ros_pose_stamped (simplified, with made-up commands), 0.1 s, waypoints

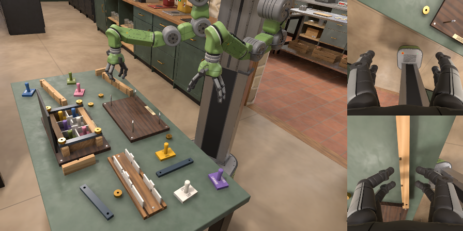R 372 -507 64, 0 0 -100, -97 22 0, 46, tips 18 -31 146, 18 31 146, -18 31 146, -18 -31 146. L 450 92 207, 0 0 -100, 0 -100 0, 126, tips 18 74 147, 18 -74 147, -18 -74 147, -18 74 147. Base. Camera 1338 440 697, -73 -41 -55, -54 84 9
right_pose: {position: {x: 0.3719, y: -0.5071, z: 0.0642}, orientation: {x: -0.623, y: 0.782, z: 0.002, w: 0.001}}
right_gripper: {position: 0.0457}
right_thumb: {thumb_x: 0.0184, thumb_y: -0.0307, thumb_z: 0.1465}
right_index: {index_x: 0.0184, index_y: 0.0310, index_z: 0.1462}
right_middle: {middle_x: -0.0184, middle_y: 0.0309, middle_z: 0.1462}
right_ring: {ring_x: -0.0184, ring_y: -0.0310, ring_z: 0.1462}
left_pose: {position: {x: 0.4499, y: 0.0916, z: 0.2067}, orientation: {x: -1.000, y: 0.000, z: 0.001, w: 0.001}}
left_gripper: {position: 0.1261}
left_thumb: {thumb_x: 0.0184, thumb_y: 0.0740, thumb_z: 0.1466}
left_index: {index_x: 0.0184, index_y: -0.0741, index_z: 0.1465}
left_middle: {middle_x: -0.0184, middle_y: -0.0741, middle_z: 0.1465}
left_ring: {ring_x: -0.0184, ring_y: 0.0741, ring_z: 0.1465}
base: {forward: 0.0000, left: 0.0000, turn_left: 0.000}

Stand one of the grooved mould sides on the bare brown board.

right_pose: {position: {x: 0.3724, y: -0.5076, z: 0.0628}, orientation: {x: -0.622, y: 0.783, z: 0.001, w: -0.001}}
right_gripper: {position: 0.0458}
right_thumb: {thumb_x: 0.0184, thumb_y: -0.0302, thumb_z: 0.1459}
right_index: {index_x: 0.0184, index_y: 0.0312, index_z: 0.1470}
right_middle: {middle_x: -0.0184, middle_y: 0.0311, middle_z: 0.1470}
right_ring: {ring_x: -0.0184, ring_y: -0.0312, ring_z: 0.1470}
left_pose: {position: {x: 0.4499, y: 0.0922, z: 0.2062}, orientation: {x: -1.000, y: 0.000, z: 0.000, w: 0.000}}
